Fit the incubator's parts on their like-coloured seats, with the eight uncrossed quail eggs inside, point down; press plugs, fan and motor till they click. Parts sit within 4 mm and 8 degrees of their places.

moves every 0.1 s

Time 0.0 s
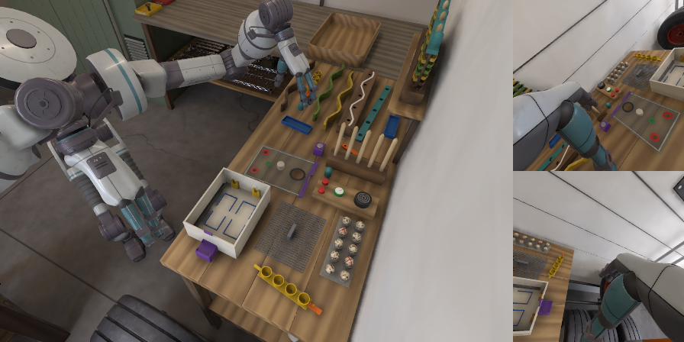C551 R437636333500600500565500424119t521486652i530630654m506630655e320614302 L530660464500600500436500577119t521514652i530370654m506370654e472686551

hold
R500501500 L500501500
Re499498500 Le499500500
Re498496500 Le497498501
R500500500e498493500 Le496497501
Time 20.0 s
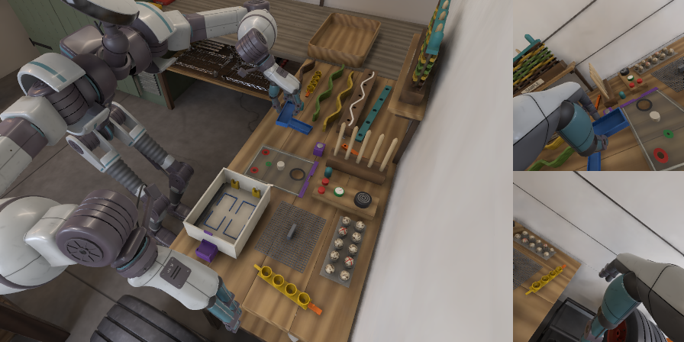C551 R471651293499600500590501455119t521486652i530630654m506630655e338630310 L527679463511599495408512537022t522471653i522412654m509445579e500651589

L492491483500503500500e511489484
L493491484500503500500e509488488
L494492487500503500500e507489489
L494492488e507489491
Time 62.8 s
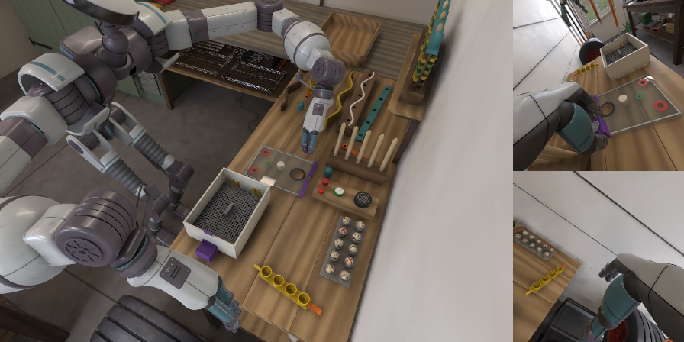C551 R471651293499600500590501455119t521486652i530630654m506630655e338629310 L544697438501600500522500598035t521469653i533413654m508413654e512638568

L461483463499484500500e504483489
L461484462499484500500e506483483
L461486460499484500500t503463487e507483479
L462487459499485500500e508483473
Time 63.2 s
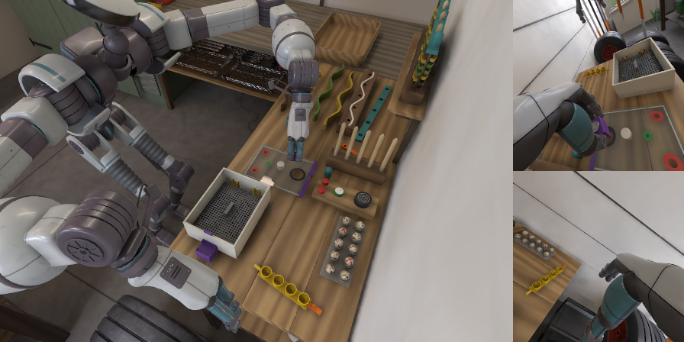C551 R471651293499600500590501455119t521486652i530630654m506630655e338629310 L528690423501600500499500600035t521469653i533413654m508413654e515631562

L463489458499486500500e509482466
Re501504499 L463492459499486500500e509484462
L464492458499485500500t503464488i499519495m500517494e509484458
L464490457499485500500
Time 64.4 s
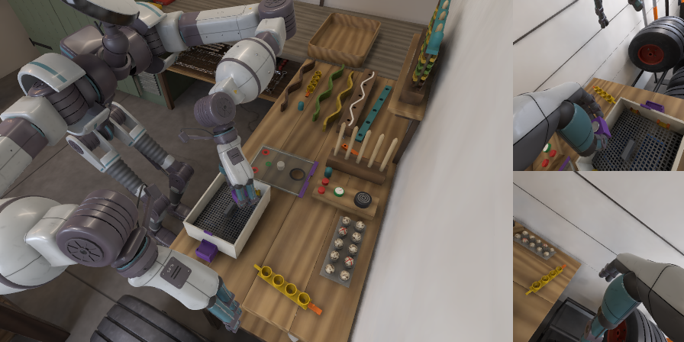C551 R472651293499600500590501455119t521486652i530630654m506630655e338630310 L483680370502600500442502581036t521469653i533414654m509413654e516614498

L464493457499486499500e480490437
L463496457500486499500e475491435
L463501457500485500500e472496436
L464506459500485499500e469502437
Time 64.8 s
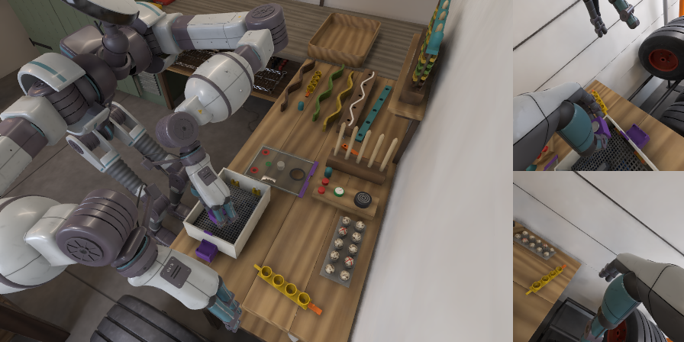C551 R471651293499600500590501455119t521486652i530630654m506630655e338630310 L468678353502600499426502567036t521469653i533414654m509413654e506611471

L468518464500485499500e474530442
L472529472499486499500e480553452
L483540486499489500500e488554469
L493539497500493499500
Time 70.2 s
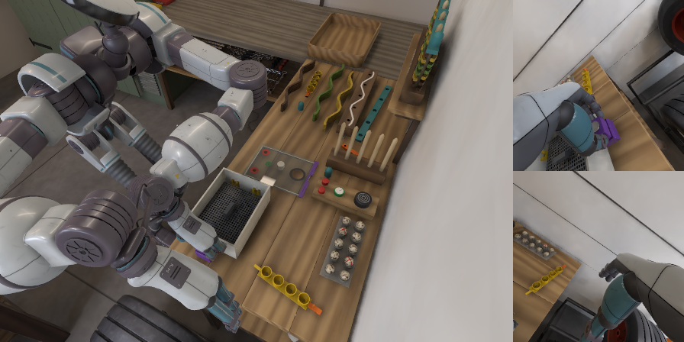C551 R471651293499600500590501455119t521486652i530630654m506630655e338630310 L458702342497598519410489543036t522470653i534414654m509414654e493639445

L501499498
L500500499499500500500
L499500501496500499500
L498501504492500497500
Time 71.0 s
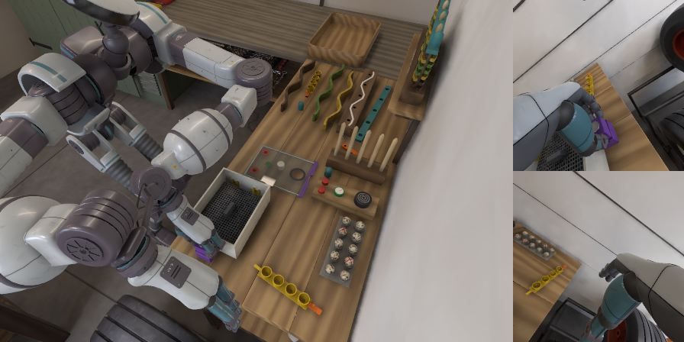C551 R471651293499600500590501455119t521486652i530630654m506630655e338630310 L458703344503600503410501544036t522470653i534414654m509414654e497641450

L501501500
L500501500t503465488
hold
hold
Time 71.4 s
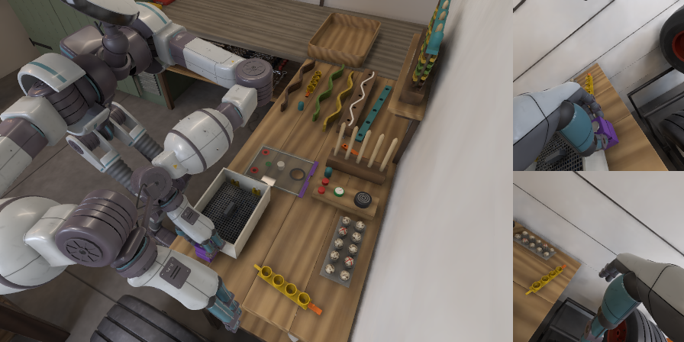C551 R471651293499600500590501455119t521486652i530630654m506630655e338630310 L458703344502600502410501544036t521470653i534414654m509414654e497641451

hold
L500505500t504463487i498520494m499517494
L500508500t504462487m499518494
L500512500e499503499
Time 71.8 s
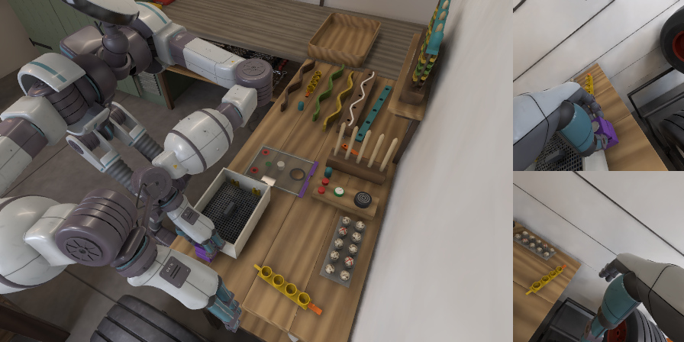C551 R471651293499600500590501455119t521486652i530630654m506630655e338630310 L458703344502600502410501544035t521469653i534414654m508413654e497641451

L500515500
L500519500t505462486m500518493e500513501
L500522500e500520501
Le499518500
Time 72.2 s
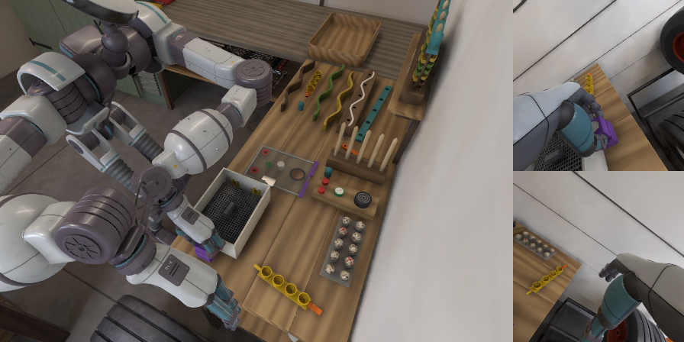C551 R471651294499600500590500455119t521486652i530630654m506630655e338630310 L458704344502600501410502543035t521469652i534414654m509413653e497643451

hold
hold
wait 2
L500525500
L500528500
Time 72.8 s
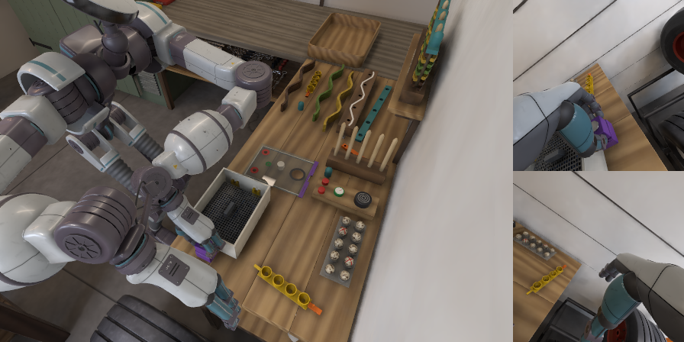C551 R471651294499600500590500455119t521486652i530630654m506630655e338630310 L458704344503600501410502543035t521469652i534414654m509413653e497644451

L500528500
hold
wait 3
L501521499
L501514499
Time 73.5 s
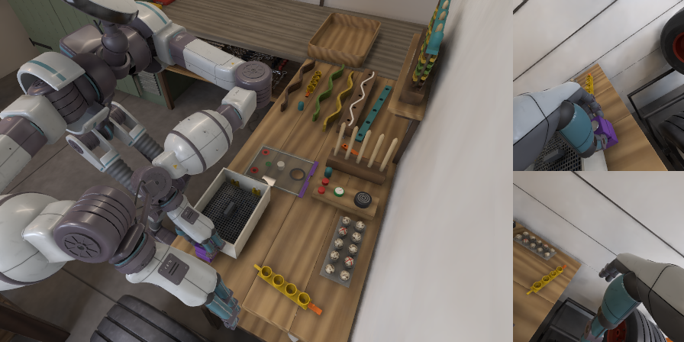C551 R471650294499600500590500455119t521486652i530630654m506630655e338630310 L458704344503600501410502543035t521469651i534413654m509413653e497645451

L500508499
L500504500
L500501500e500496500
L500500500
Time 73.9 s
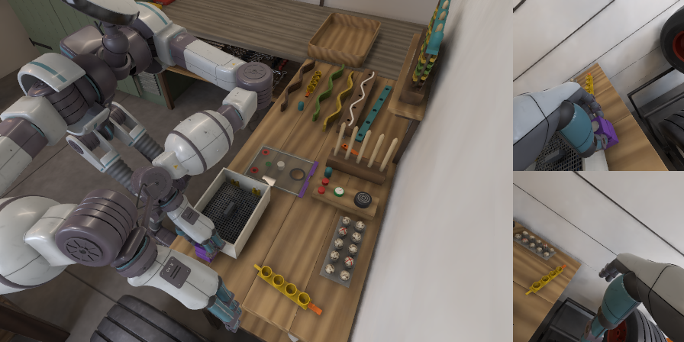C551 R471651293499600500590501455119t521486652i530630654m506630655e338630310 L458703344502600502410501544035t521469652i534414654m510413653e497644451

hold
hold
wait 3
Lt502480495i499510498m499510497
Lt500501500i500501500m500501500
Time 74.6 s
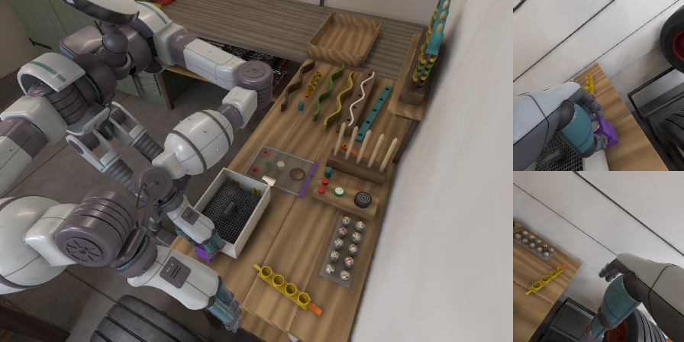C551 R471651293499600500590501455119t521486652i530630654m506630655e338629310 L458703344502600502410501544036t521469652i534413654m510413653e497643451

Li500499500m500499500
hold
Lt500499500i500499500m500499500
Lt500500499i500499500m500499500
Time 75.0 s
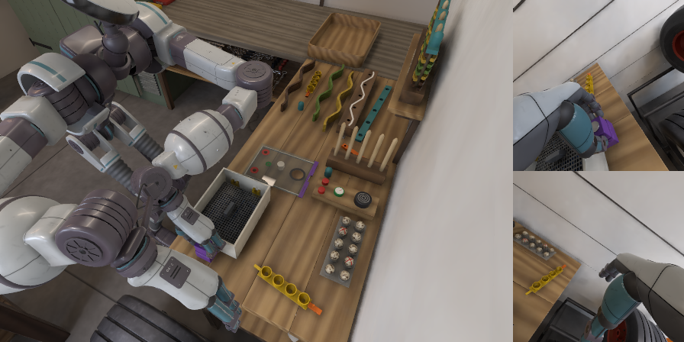C551 R471651293499600500590501455119t521486652i530630654m506630655e338629310 L458703344502600502410501544040t521472652i534412654m510411654e497643451

Lt500504500i500495500m500495500
Lt500508500i500492500m500492500
Lt500507501i500494500m500495500
Lt500503501i500498500
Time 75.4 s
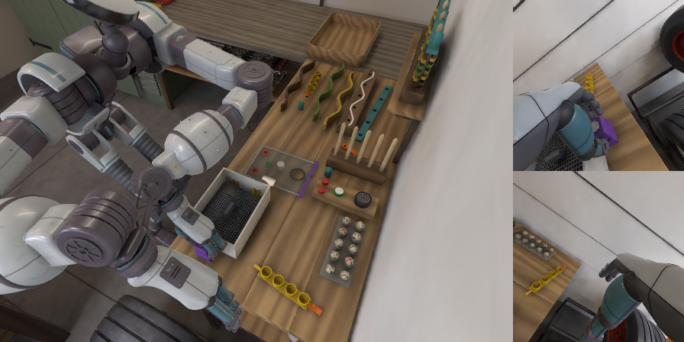C551 R471651293499600500590501455119t521486652i530630654m506630655e338629310 L458703344502600502410501544054t521479652i534405654m510404654e497643451

L500495501499500499500i499501501m499501501
L500487502498500499500
L500481503497500498500
L500481504497500498500
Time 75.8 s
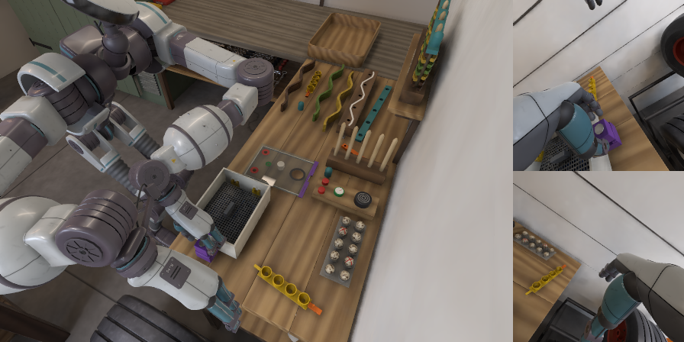C551 R471651293499600500590501455119t521486652i530630654m506630655e338629310 L458698345504600499410504544053t521478653i533406655m509405655e498641452

L500487503
L500494502
hold
hold
Lt501497501i500505500m500504500
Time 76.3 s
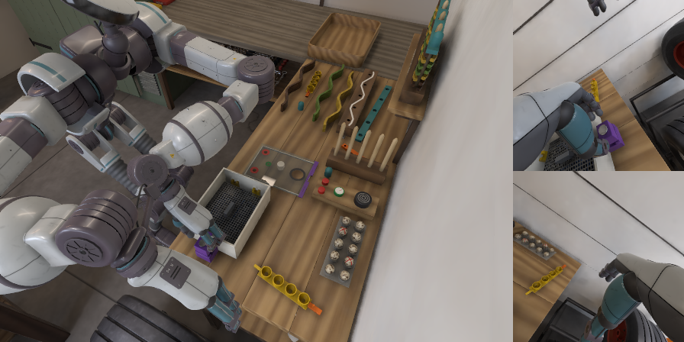C551 R471651293499600500590501455119t521486652i530630654m506630655e338629310 L458695345505600498410505544053t521478653i533406655m509405655e498640453

Lt501495501i500506500m500505500
Lt500495500i500507500m500505500
Lt500494500i500507500m500505500
Lt500494500i500507500m500505500
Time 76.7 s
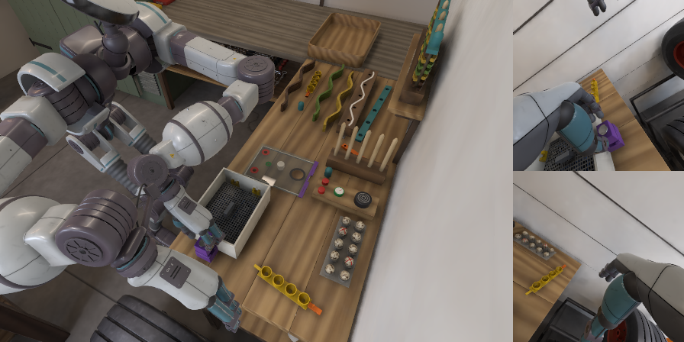C551 R471651293499600500590501455119t521486652i530630654m506630655e338629310 L458695345505600498410505544042t521474654i533412655m509411655e498640453

Lt500495500i500507500m500505500
Lt500495500i500507500m500505500
Lt500495500i500507500m500505500
Lt500495500i500507500m500505500
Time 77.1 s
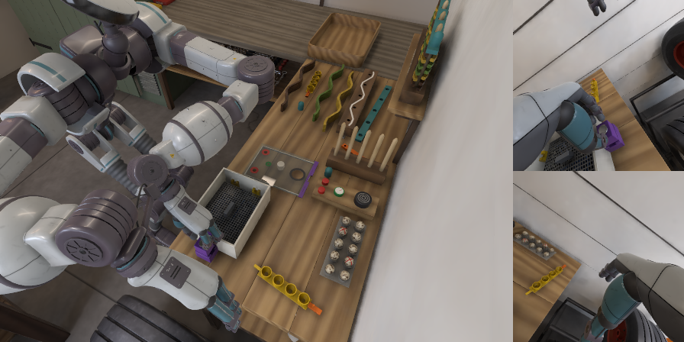C551 R471651293499600500590501455119t521486652i530630654m506630655e338629310 L458695345505600498410505544026t522467654i533422655m509418655e498640453

Lt500494500i500507500m500505500
Lt500494500i500507500m500505500
Lt500494500i500507500m500505500
Lt500494499i500507499m500506499
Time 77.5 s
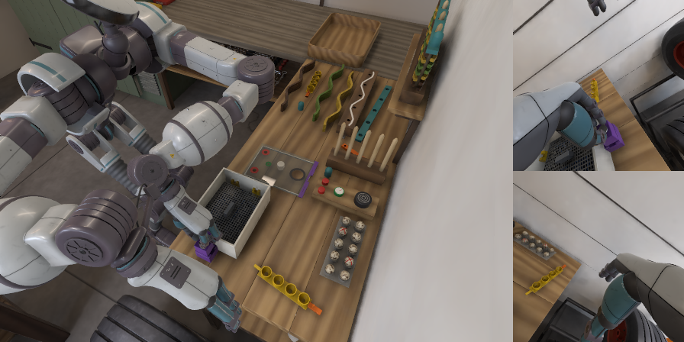C551 R471651293499600500590501455119t521486652i530630654m506630655e338629310 L458695345505600498410505544012t522460654i533431656m509424655e498640453

Lt500494500m500506500
Lt500495500m500505500
Lt499496500m500505500
Lt499494500m500505500
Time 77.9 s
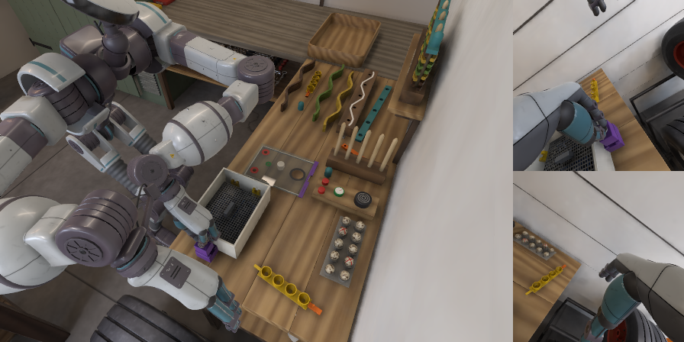C551 R471651293499600500590501455119t521486652i530630654m506630655e338629310 L458695345505600498410505544000t522454654i533435654m509430655e498640453

Lm500505500
Lt501492497i499504498m500503498
Lt502481493i498509497m499508496
Lt504470486i497514494m499513492
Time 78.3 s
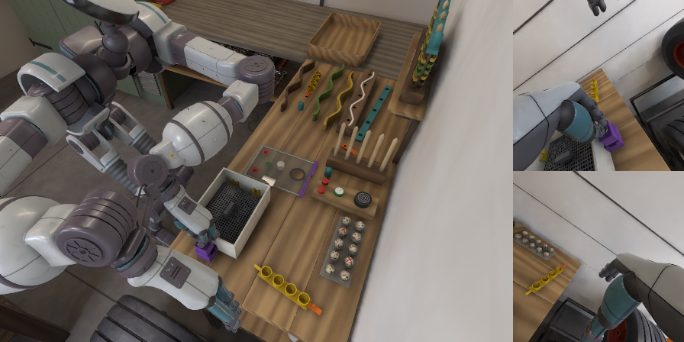C551 R471651293499600500590501455119t521486652i530630654m506630655e338629310 L458695345505600498410505544000t521448652i533436654m508435653e498640453

Lt503476490i497512495m499511495
Lt502485494i498508497m500506497
Lt501493497i499503499m499502499
Lt500500499i501500500m500499501
L500502500t500501500i500499500m500498501
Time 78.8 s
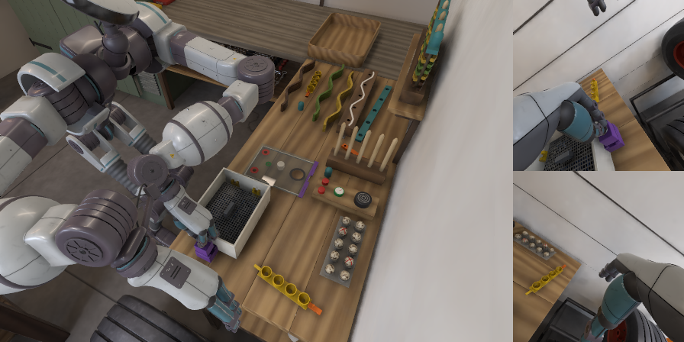C551 R471651293499600500590501455119t521486652i530630654m506630655e338629310 L458695345505600498410505544000t521447652i534436654m508436653e498640453

L500505500
L500507500e500500500
L500508500i500501500
L500509500i500503500
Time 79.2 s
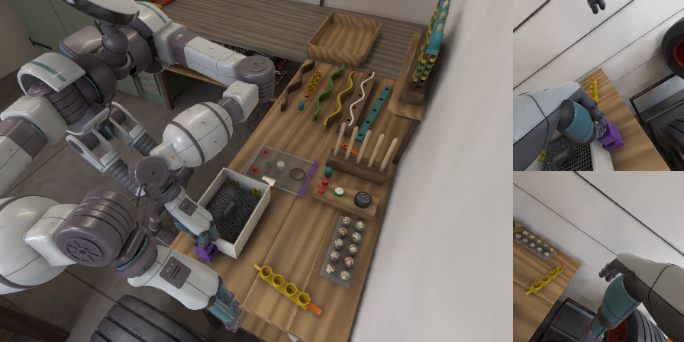C551 R471651293499600500590501455119t521486652i530630654m506630655e338629310 L458697345505600498410505544000t521448652i534436654m509435654e498640453

L500513500500500500500t501496499i500505500m500501500
L501515499i499505499
L500517500t501494498i499504498m500502500
L500519500t501492498i498504498m500503500
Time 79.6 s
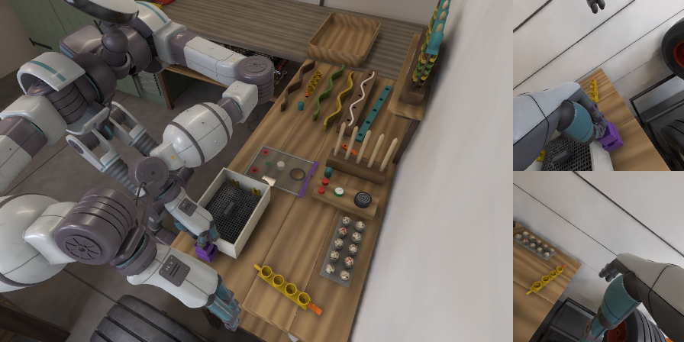C551 R471651293499600500590500455119t521486652i530630654m506630655e338629310 L458697345506600497410506544000t521449653i535437655m508435653e498641453

hold
Lt502491497i498506498
Lt502490497i498507498m500503500
hold
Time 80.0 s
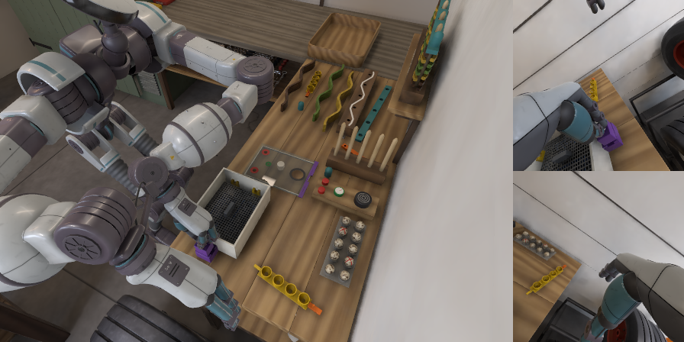C551 R471651293499600500590500455119t521486652i530630654m506630655e338629310 L458698345506600497410506544000t521448652i534437655m509436653e498641453

Lt502488496i497507497m500504499
hold
Lt502487496i497508497m500505499
Lt503486496i498510497
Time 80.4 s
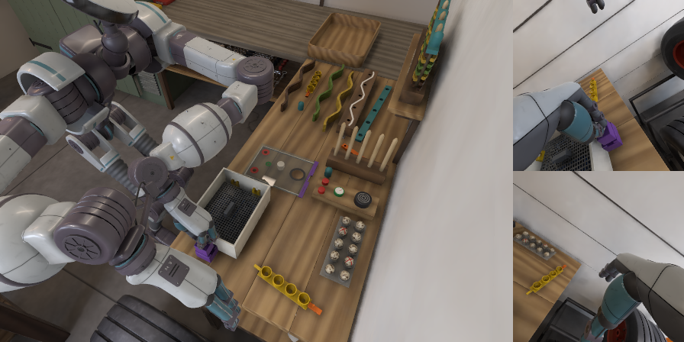C551 R471651293499600500590500455119t521486652i530630654m506630655e338629310 L458698345505600497410506544000t520448652i534436655m509436652e498641453

L502520500t503485495m499505498
L502522500
L502524499t503484494i497509496m499506498
L502526499
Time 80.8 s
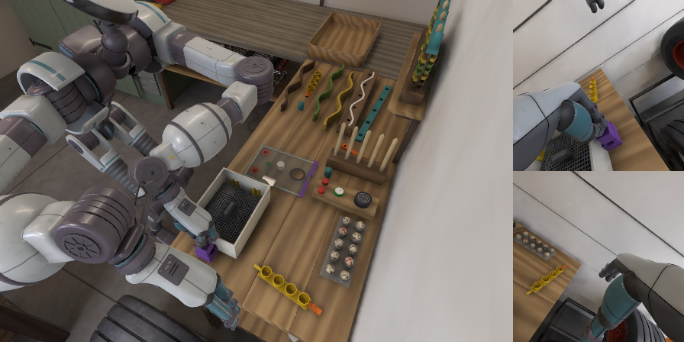C551 R471650294500600500590500455119t521486652i530630654m506630655e338629310 L457698345505600497410506544000t520447652i535439655m508436652e498641452

L503527500t504483493i496509496m500507498
hold
Lt504481493i496511496m499508498
L503527500
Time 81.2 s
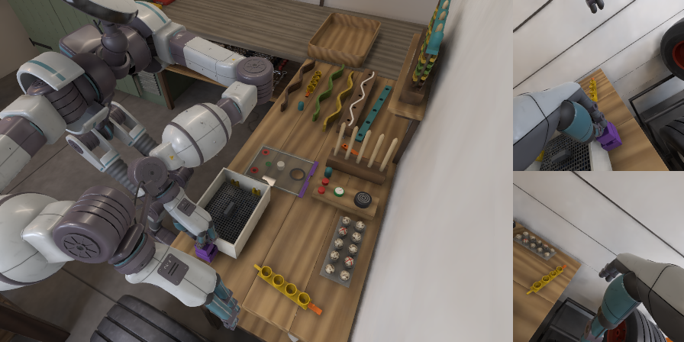C551 R471650294500600500590500455119t521486652i530630654m506630655e338629310 L457698345506600497410506544000t519446652i534438655m509436652e498642453

Lt505480492i496512495m499509497
Lt505479491
hold
Lt505477490i496513494m500510496
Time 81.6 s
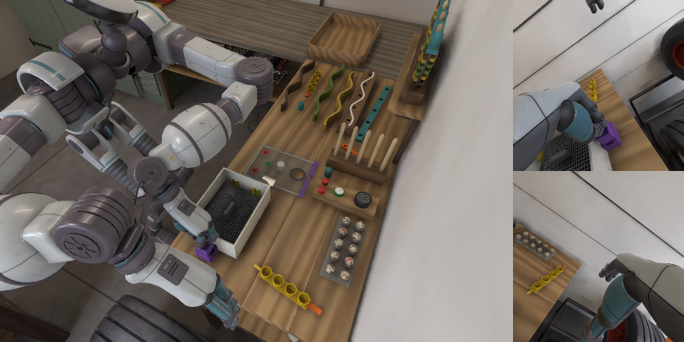C551 R471650294500600500590500455119t521486652i530630654m506630655e338629310 L457698345506600497410506544000t519446652i534438655m508436652e498642452

hold
L504523500t506475489i496514493
L504515500i496515493m499511496e501503501
L504508500t505474488i495516493e501499501
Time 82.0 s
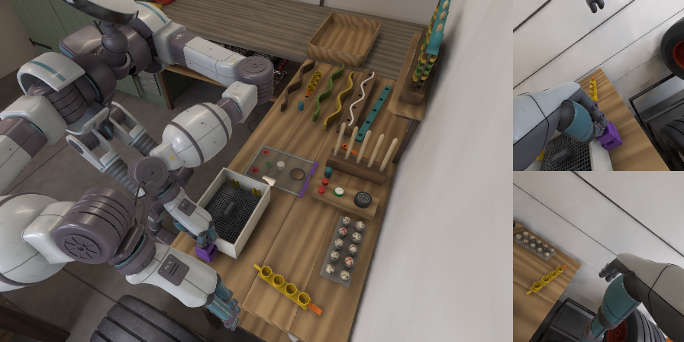C551 R471651293499600500590500455119t521486652i530630654m506630655e338630310 L457698345505600497410506544000t520446652i535439654m509437652e498641453

L503501499t505473488e500497500
L502498499t505478490i495510495m499508496
Lt503499498i500493501m500492500
L500499500t501526502i503472503m500481501
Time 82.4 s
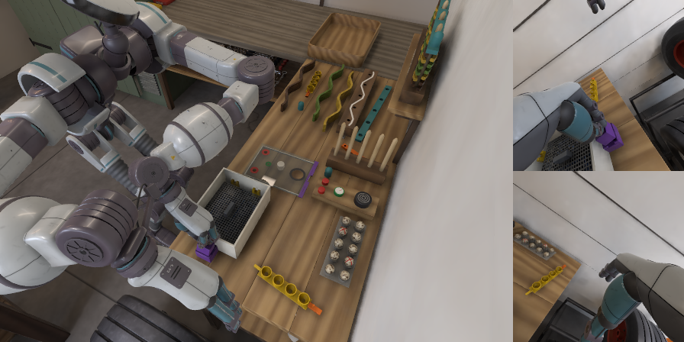C551 R471651293499600500590501455119t521486652i530630654m506630655e338630310 L458697345505600498410505544000t521446651i534435655m509433652e498640453

Lt501533502i501470501m500477502
Lt500531502i500479500m500476502
Lt500515500i498488498
hold
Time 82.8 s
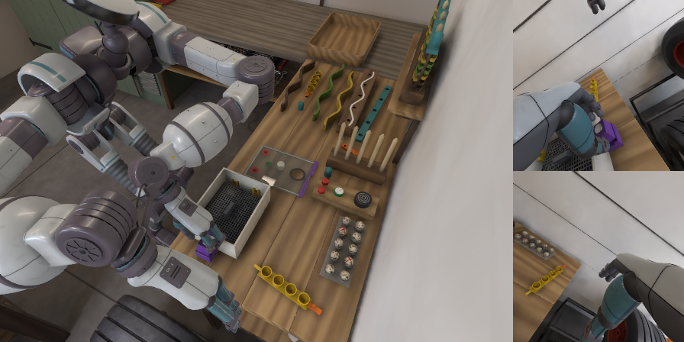C551 R471651293499600500590501455119t521486652i530630654m506630655e338630310 L458697345505600498410505544051t521478653i534408655m509406655e498640453

hold
hold
hold
L500504500
L500511499501500502500
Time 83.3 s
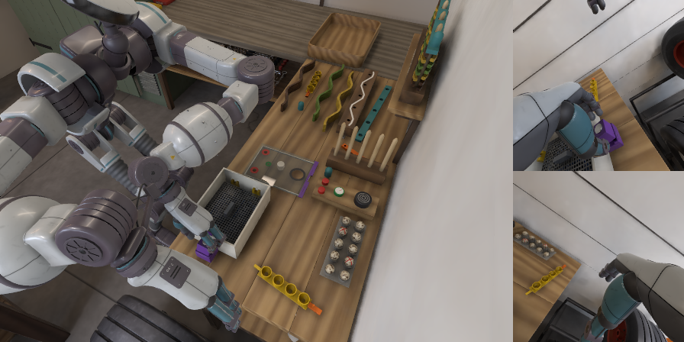C551 R471651293499600500590501455119t521486652i530630654m506630655e338630310 L458697345505600498410506544054t521479653i533405655m509405655e498640453

L500517498501500503500
L500518498502500503500
L499514499501500503500
L499507499
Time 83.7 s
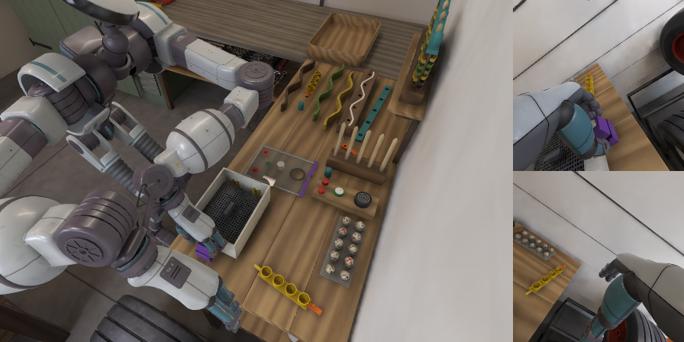C551 R471651293499600500590501455119t521486652i530630654m506630655e338630310 L458704344501600500410501544054t521479653i533405655m509405655e498645452

hold
hold
Lt500494500i500503500m500504500
Lt500491500i500507500m500507500
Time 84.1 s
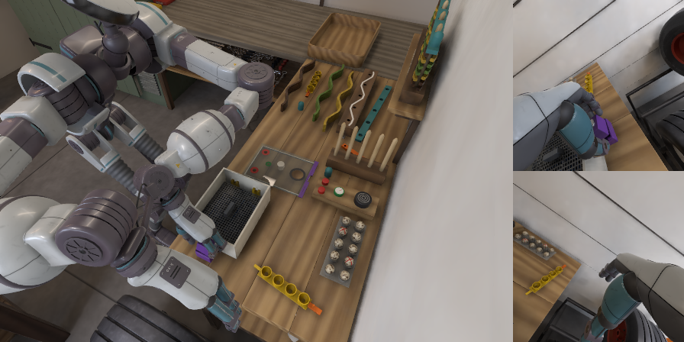C551 R471651293499600500590501455119t521486652i530630654m506630655e338630310 L458704344500600500410500544052t522478653i533405655m509405655e498645453

Lt500493500i500510500m500510500
Lt500496500i500506500m500499500
Lt500501500i500501500
Lt501486497i499505499m499507498
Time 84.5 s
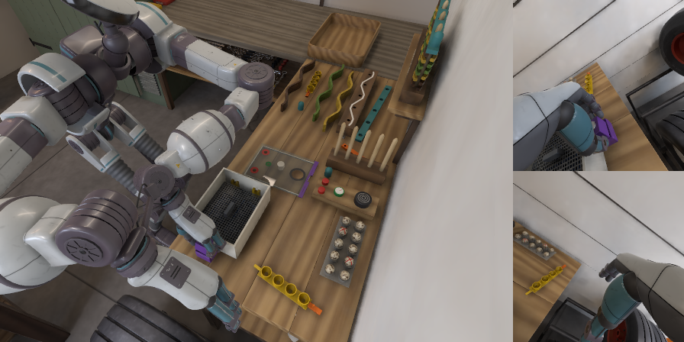C551 R471651293499600500590501455119t521486652i530630654m506630655e338630310 L458704344500600500410500544042t521473653i534412655m509409655e498645453

Lt503470492i499513497m499517495
Lt504459485i498520494m499522492
Lt504461486i498520494m499519493
Lt503461486i498521494m499520493
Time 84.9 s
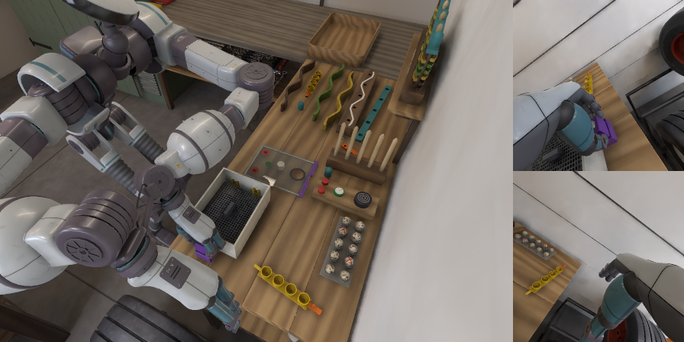C551 R471651293499600500590501455119t521486652i530630654m506630655e338630310 L458704344500600500410500544035t522469653i534413654m509413654e498646453

hold
hold
Lt503462486
Lt503464487i497518495m500519494
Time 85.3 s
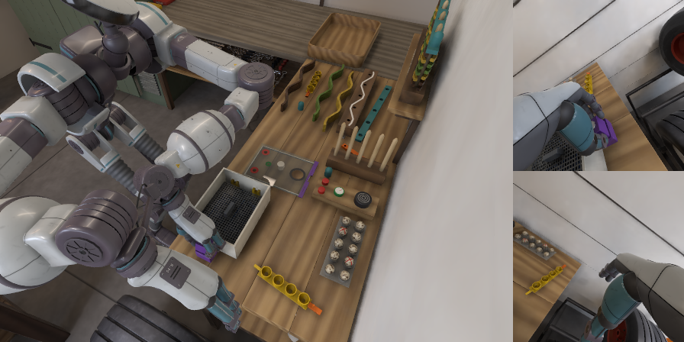C551 R471651293499600500590501455119t521486652i530630654m506630655e338630310 L458704344500600500410500544035t522469653i535415654m508413654e498646453

Lt503466488i497517495m500518494
L500498500501500499500t502468490i497516496m500517495
L500494500501501499500t501474492i497513497m500514496
L500494500501501497500t501476493i497512497m500513496e499491498
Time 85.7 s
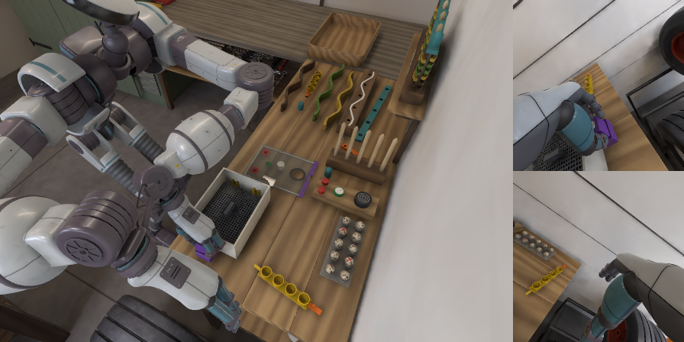C551 R471651293499600500590501455119t521486652i530630654m506630655e338630310 L458703344501600501410501544035t522469653i535415654m509413654e498645452

L500496500501502496500t500480495i498510498m500511497e497489495
L499500499502502495500
L499501499502502495500t501476493i498512497m500513496
L499502499503502495500t501479495i498510498m500511497
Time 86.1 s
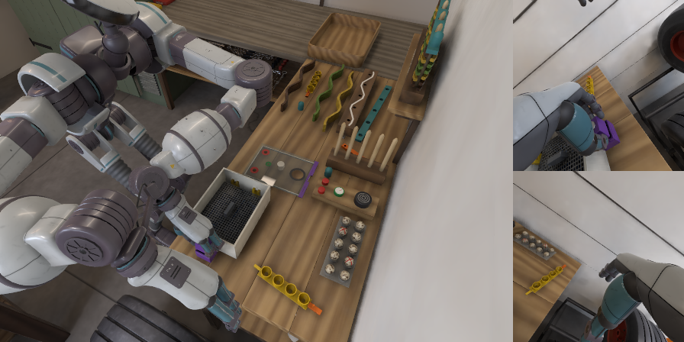C551 R471651293499600500590501455119t521486652i530630654m506630655e338630310 L458703344508600503412505547035t522470653i535415655m509413654e496641450

L499501499503502495500t501477494i498511497
L499501498502502495500t501476493m500512496
L498501498502502494500e495502494
L499501499502502495500t501475493e495507494
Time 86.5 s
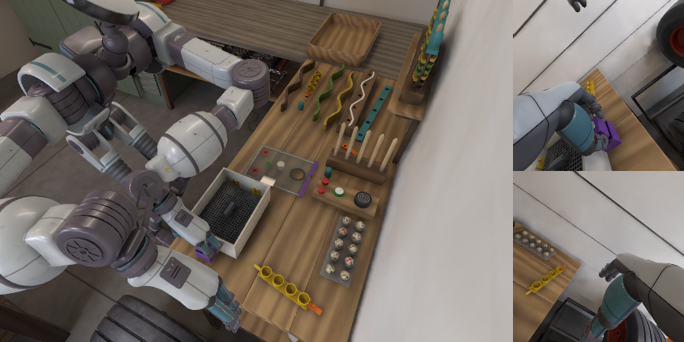C551 R471651293499600500590501455119t521486652i530630654m506630655e338630310 L458703343515599506414510549035t522470653i535415654m509413654e494640447

L499502499501501495500t501474493i497512497m500513496e497510497
L500501500501501496500
L499501500
Lt501471491i498514496m500514495
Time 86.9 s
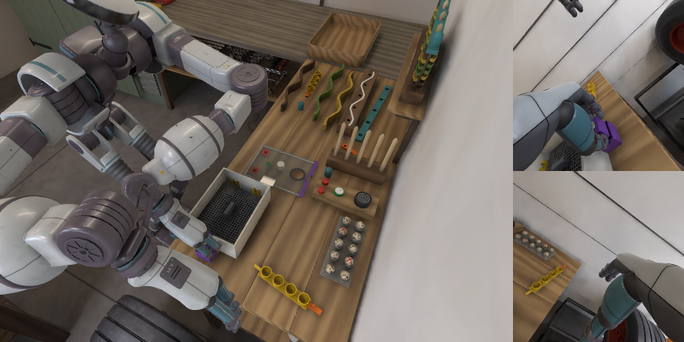C551 R471651293499600500590501455119t521486652i530630654m506630655e338629310 L458704343520598507415514551035t522470653i534415654m509413654e493642446

Lt502468490i498515496m499516495
L500500500500500499500t502464488i497517495m499517494
Lt503462487i497518495m499518494
Lt502463487m500518493
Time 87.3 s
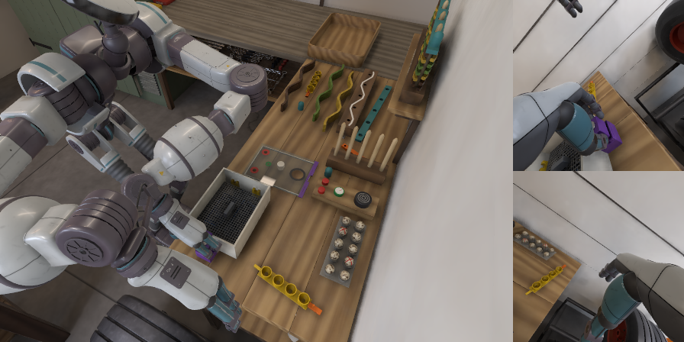C551 R471651293499600500590501455119t521486652i530630654m506630655e338629310 L458704343521597507415515551034t522469653i534415654m508413654e493642446

Lt502464487
Lt502466488i498516495m500517494
Lt501468490m500516495
Lt501470490i497515496
